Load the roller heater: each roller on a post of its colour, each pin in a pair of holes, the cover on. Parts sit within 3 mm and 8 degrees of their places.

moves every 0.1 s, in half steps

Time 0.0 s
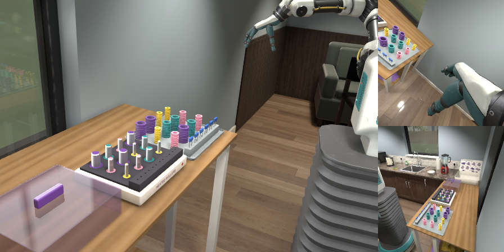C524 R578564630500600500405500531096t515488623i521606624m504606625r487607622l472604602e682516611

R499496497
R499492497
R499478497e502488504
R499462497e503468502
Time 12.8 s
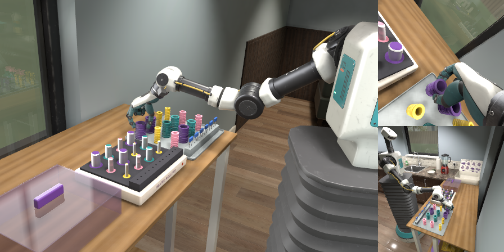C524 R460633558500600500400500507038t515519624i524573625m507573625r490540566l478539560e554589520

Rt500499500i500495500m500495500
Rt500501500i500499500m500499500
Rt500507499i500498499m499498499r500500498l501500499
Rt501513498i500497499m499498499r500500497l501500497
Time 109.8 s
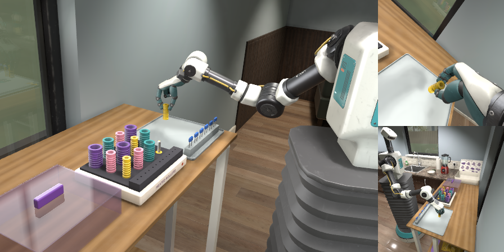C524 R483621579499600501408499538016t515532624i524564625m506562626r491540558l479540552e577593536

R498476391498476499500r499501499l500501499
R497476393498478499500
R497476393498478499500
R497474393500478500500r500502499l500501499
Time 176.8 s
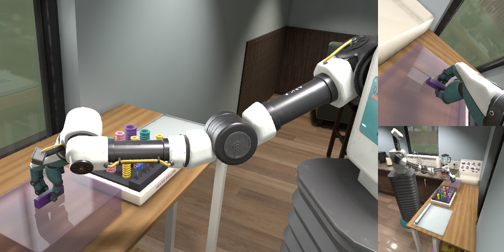C524 R422624426500600500411500546010t515533624i523559625m506559625r490540562l479540556e524576420

Rr500500497l500500498
R504492498m500490496r500500497l501501498
R504478498
R502458497r500501497l500501498
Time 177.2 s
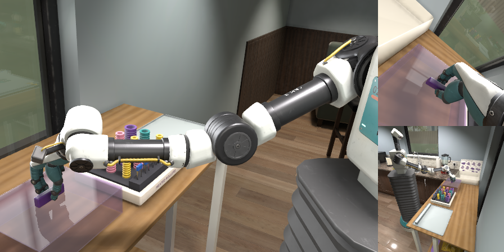C524 R422622426500600500411500546010t515533624i523559625m506559625r490540559l479541554e524576420

R501424498
R503398499
R509384505t502521492r500501499l500501498
R517392518
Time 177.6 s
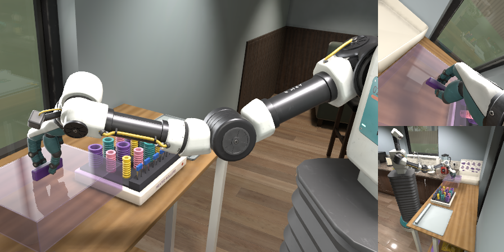C524 R423602426500600500411500546010t515533624i523559625m506559625r490541557l478541551e523573419

R530412546
R546442575r499501499
R555470590
R558478594
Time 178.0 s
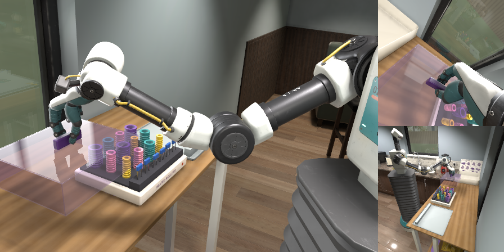C524 R432592442500600500411500546010t515533624i523559625m506559625r490542556l478542551e525579426

R559482595
R560482593
R559484592
R560484593
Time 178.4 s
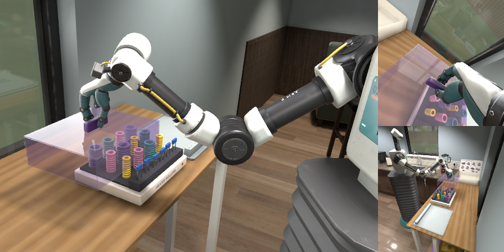C524 R444590463499600500411500546010t515533624i523559625m506559625r490542556l478542551e529587440

R559482595
R559482595
R559482595
R559486592
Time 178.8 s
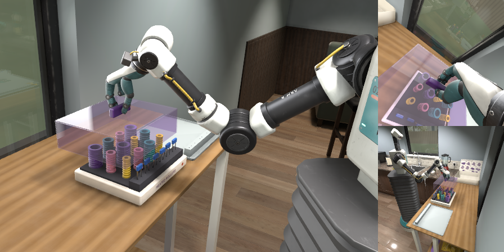C524 R456587483500600500411500546010t515533624i523559625m506559625r490542556l478542551e537591462

R552496581
R541510563
R524518533
R510520511
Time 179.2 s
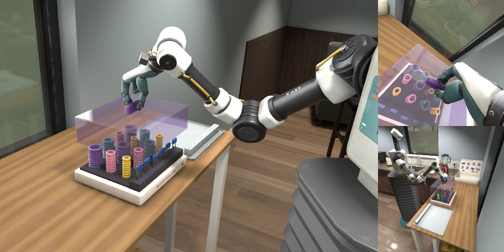C524 R463590494500600500411500546010t515533624i523559625m506559625r490542556l478542551e548591480

R503512499
hold
R501494498
hold
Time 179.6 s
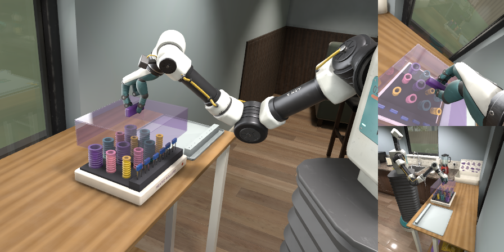C524 R463592494500600500411500546010t515533624i523559625m506559625r490542556l478542551e549591481

R503496499
R504508498502500504500
R502524497503500507500
R502544497
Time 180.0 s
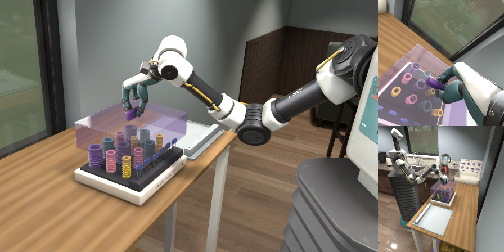C524 R463596495497600501411497546010t515533624i523559625m506559625r490542556l478542551e551593481

R502552497502502504500
R504546498502502501500
R504530498
R502512497
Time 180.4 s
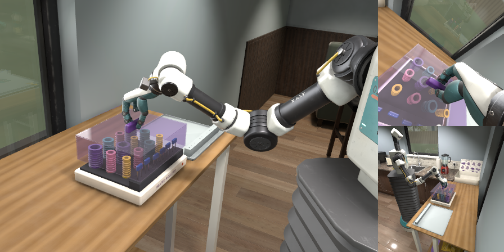C524 R463605495497600502412496547010t515533624i523559625m506559625r490542556l478542551e556597480

hold
hold
hold
R503500499
R503510499499498502500t502520493m499489495r500501500
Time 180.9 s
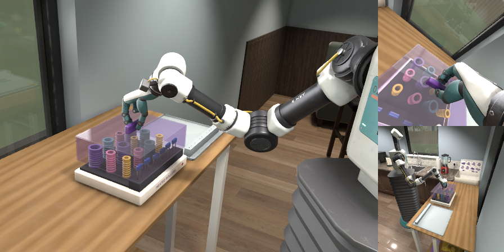C524 R463606494497600502412496547010t515533624i523559625m506559625r490542556l478542551e556597479

R503520499
R501524498
R502524497
R502520497
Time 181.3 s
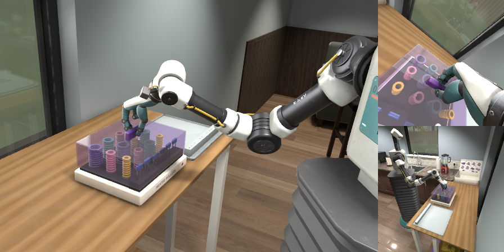C524 R462612495496600501411496546010t515533624i523559625m506559625r490543556l478542551e559599479

R504510498
hold
hold
hold
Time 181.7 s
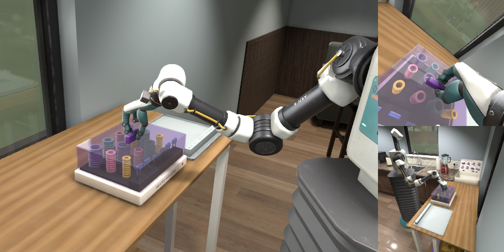C524 R463614495496600501411496546010t515533624i523558625m506559625r490543556l478542551e560600479

R501496498t501511497i499495498m500495498
R501498498t499500500i500499500m500499500
Rt500498500i500502500m500502500
R502496497t500496500i500504500m500504500
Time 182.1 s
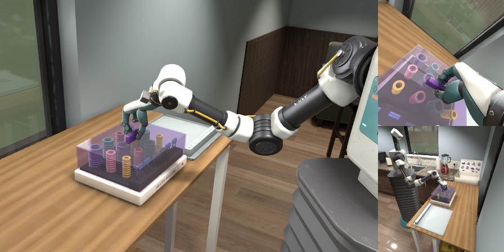C524 R463614495496600501411496546014t515531624i523560626m506560626r490543556l478542551e560600479

R502484497t500491500i500511500m500511500r500499502l500499501
R503466499i500510500r500500504l501497503
R502440504t500496500i500506500m500506500r500499503l500499504
R504420512t500497500i500504500m500504500r500498506l500499503
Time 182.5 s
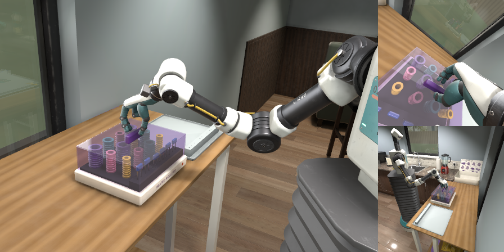C524 R463608495496600501411496546032t514523624i523570626m506570626r490542559l478540553e558598480

R506414532t500486500i500514500m500514500r500498505l500499506
R509420547i500514500m500514500r500499505
R510436553r500500502
R509448547r500500502
